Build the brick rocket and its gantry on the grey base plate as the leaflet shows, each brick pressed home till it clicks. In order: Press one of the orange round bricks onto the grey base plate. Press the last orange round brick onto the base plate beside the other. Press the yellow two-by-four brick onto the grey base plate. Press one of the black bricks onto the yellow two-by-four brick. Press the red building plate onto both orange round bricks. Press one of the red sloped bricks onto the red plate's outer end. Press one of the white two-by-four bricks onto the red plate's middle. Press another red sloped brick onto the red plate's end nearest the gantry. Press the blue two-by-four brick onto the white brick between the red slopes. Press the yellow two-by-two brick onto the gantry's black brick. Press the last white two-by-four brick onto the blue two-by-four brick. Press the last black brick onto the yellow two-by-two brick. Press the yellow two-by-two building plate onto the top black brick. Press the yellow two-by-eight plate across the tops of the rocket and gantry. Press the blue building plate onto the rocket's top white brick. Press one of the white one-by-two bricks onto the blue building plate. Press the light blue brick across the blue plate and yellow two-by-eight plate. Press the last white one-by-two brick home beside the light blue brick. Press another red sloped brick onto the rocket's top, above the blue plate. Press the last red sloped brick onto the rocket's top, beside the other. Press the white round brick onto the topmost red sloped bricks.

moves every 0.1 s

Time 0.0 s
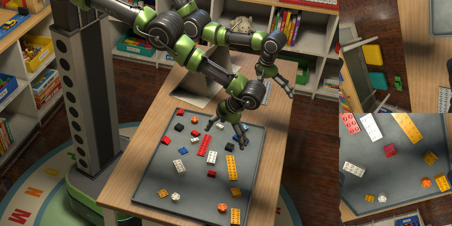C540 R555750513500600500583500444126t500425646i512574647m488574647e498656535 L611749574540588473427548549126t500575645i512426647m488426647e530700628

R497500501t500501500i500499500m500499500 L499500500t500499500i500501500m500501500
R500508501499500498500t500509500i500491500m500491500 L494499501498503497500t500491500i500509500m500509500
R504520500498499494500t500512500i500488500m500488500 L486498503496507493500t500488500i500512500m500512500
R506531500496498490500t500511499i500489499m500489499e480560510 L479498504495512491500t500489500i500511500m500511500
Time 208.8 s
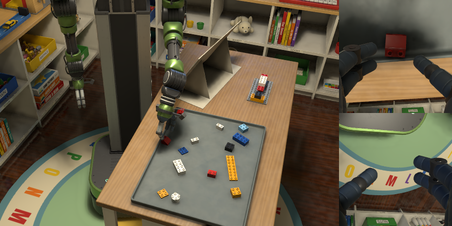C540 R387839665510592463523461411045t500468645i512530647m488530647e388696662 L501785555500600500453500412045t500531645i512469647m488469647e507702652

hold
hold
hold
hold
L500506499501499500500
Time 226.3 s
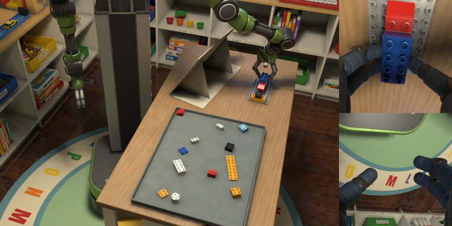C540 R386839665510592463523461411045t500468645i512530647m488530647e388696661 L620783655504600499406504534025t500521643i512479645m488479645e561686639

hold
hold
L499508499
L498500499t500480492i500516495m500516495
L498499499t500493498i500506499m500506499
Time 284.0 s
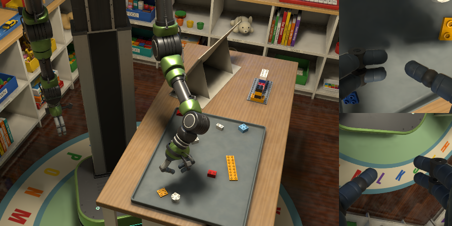C540 R371839612517592465540461417045t500468645i512530647m488530647e372696609 L512787503502600501409502458025t500522630i512480631m488480631e500702586

L481503476500496500500
L478503473500496500500
L477503473499496500500
L478503473499496500500
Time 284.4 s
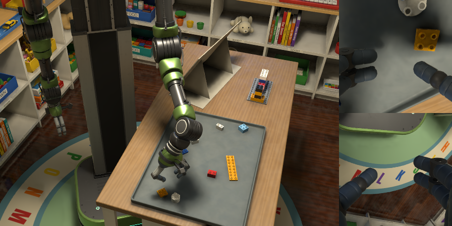C540 R371839612517592465540461417045t500468645i512530647m488530647e372696609 L505788495502600502411503454040t500529630i512472631m488472631e500701580

L480503476
L484504481500497501500
L489505486
L493504493
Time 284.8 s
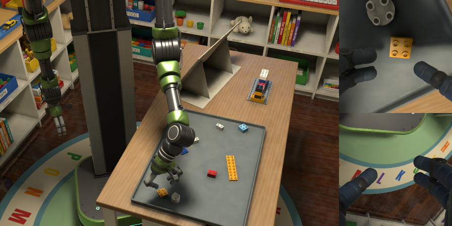C540 R371839612517592465540461417045t500468645i512530647m488530647e372696609 L499789488502600502413502451041t500529630i512472631m488472631e500699573

hold
hold
L500501500
hold
hold
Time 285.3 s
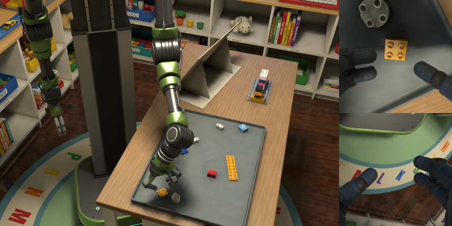C540 R371839612517592465540461417045t500468645i512530647m488530647e372696609 L498789487501600501413502451041t500529630i512472631m488472631e500699572

L500506501
L500512501
L500517501
L501519500499500499500
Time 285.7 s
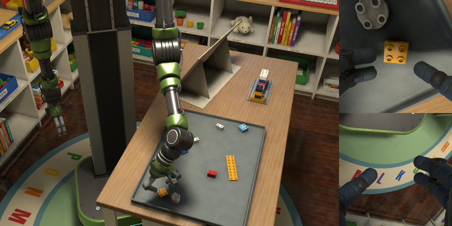C540 R371839612517592465540461417045t500468645i512530647m488530647e372696609 L498793487501600501413502451041t500529630i512472631m488472631e500698571

L501519500
L501518500t500495500i500504500m500504500
L500515500i500505500m500505500
L500511500t500495500i500505500m500505500
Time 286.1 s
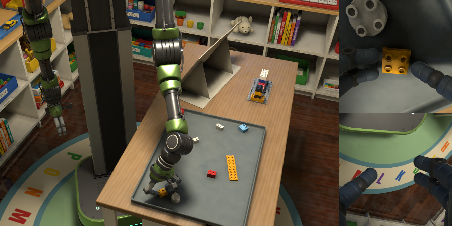C540 R371839612517592465540461417045t500468645i512530647m488530647e372696609 L498798487502600501413502451033t500525630i512475631m488475631e501697567

Lt500495500i500505500m500505500
L500505501t500495500i500505500m500505500
L500503501t500495500i500505500m500505500
Lt500499500i500501500m500501500
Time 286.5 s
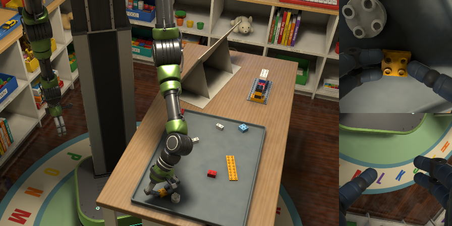C540 R371839612517592465540461417045t500468645i512530647m488530647e372696609 L498799487502600500413502451025t500521630i512479631m488479631e501696566

Lt500498498i500502499m500502499
Lt500497498
hold
L500502501
L500501501
hold
L500500501
hold
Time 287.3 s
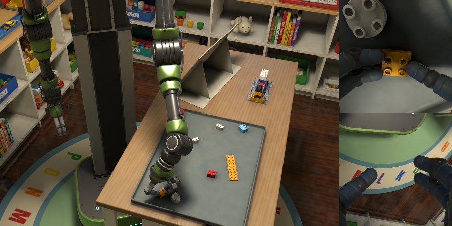C540 R371839612517592465540461417045t500468645i512530647m488530647e372696609 L498799487502600501413502451025t500521629i512479630m488479630e501696566

L500500501
L500500500i500503499m500503499
L500500500t500498500
L500500500t500497499
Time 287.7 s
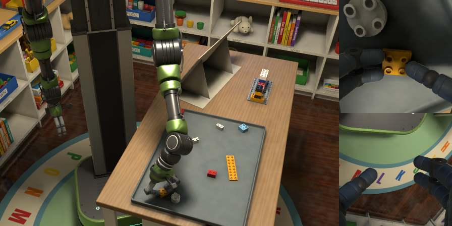C540 R371839612517592465540461417045t500468645i512530647m488530647e372696609 L498798487502600501413502451022t500519628i512480630m488480630e501697567

L500500500t500497499i500503499m500503499
L500499500t500496498i500503499m500503499
Li500504499m500504499
Lt500495498
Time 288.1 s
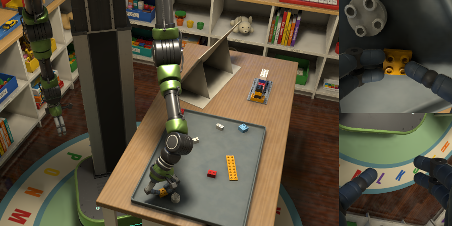C540 R371839612517592465540461417045t500468645i512530647m488530647e372696609 L498798487502600501413502451021t500519628i512481630m488481630e501697567

hold
hold
L500492501
L501482502
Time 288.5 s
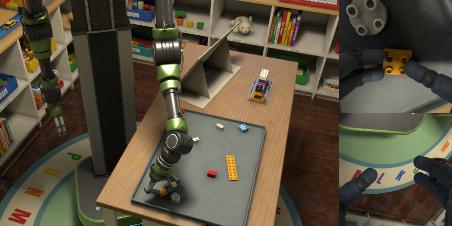C540 R371839612517592465540461417045t500468645i512530647m488530647e372696609 L498796487502600501413502451021t500519629i512480630m488480631e501697568

L505476507500501500500
L510476513500502500500
L520483527500504500500
L529488539500506500500
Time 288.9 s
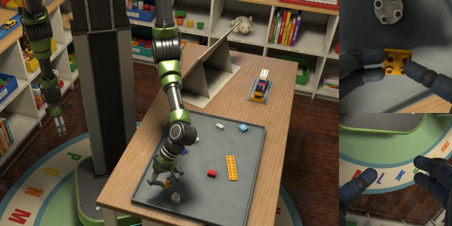C540 R371839612517592465540461417045t500468645i512530647m488530647e372696609 L502789492502600500411502454020t500518628i512481630m488481630e500700576

L538492551500509500500
L544494558501510500500
L547494563501511500500
L548494565501511500500
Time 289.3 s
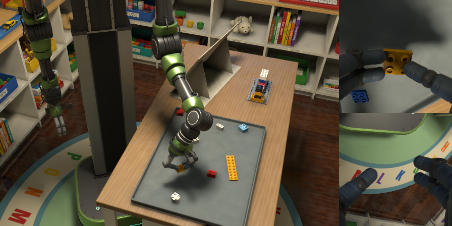C540 R371839612517592465540461417045t500468645i512530647m488530647e372696609 L517786510502600500407502464020t500518628i512481630m488481630e500703589

L548494566501511500500
L548494566501511500500
L548494565501511499500
L548494565501511499500
